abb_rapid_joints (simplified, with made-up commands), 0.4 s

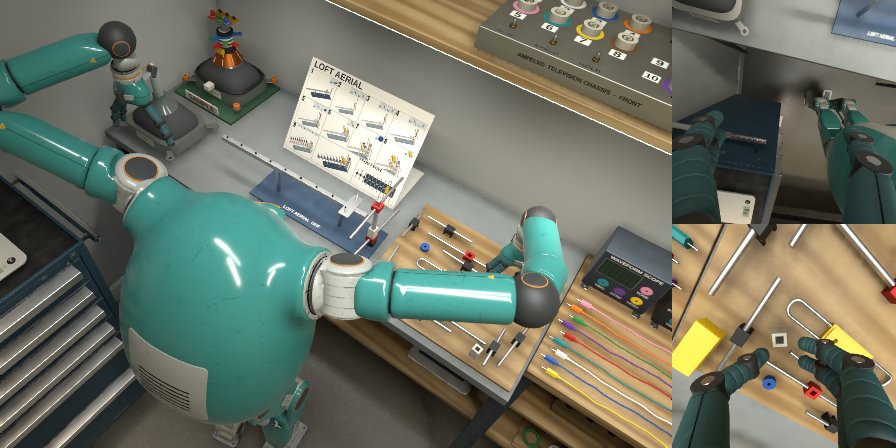R joints 72 96 -77 90 102 -69 -112, 425 -525 84, 0 0 -100, -51 86 0, 31, tips 0 -25 146, 12 23 147, -12 23 147. L joints 93 130 -51 135 -50 100 -55, 215 377 334, 0 0 -100, 0 -100 0, 126, tips 0 75 145, 12 -74 147, -12 -74 147. Torso joints 466. Base. Camera -432 -409 1186, 57 24 -78, 46 -89 6
T_ROB_R: MoveAbsJ [71.6,95.7,-77.5,89.5,101.7,-69.2,-111.7], v10, fine, tool0;
T_ROB_R: g_MoveTo 31.2;
T_ROB_R: Set_thumb [0.0,-24.9,145.6];
T_ROB_R: Set_index [11.5,23.4,146.9];
T_ROB_R: Set_middle [-11.5,23.3,146.7];
T_ROB_L: MoveAbsJ [93.4,130.0,-50.9,135.2,-50.1,99.5,-55.0], v10, fine, tool0;
T_ROB_L: g_MoveTo 126.1;
T_ROB_L: Set_thumb [0.0,75.1,145.4];
T_ROB_L: Set_index [11.5,-74.0,146.6];
T_ROB_L: Set_middle [-11.5,-74.0,146.6];
Set_torso [465.9];
Set_base [0.0,0.0,0.0];

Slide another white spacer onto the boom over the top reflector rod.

T_ROB_R: MoveAbsJ [70.9,95.5,-77.5,88.1,102.0,-68.6,-113.8], v30, fine, tool0;
T_ROB_R: Set_thumb [0.0,-25.0,145.5];
T_ROB_R: Set_index [11.5,23.5,147.0];
T_ROB_R: Set_middle [-11.5,23.4,146.7];
T_ROB_L: MoveAbsJ [93.3,130.0,-50.9,135.2,-50.1,99.6,-54.9], v10, fine, tool0;
Set_base [-0.1,0.0,0.0];
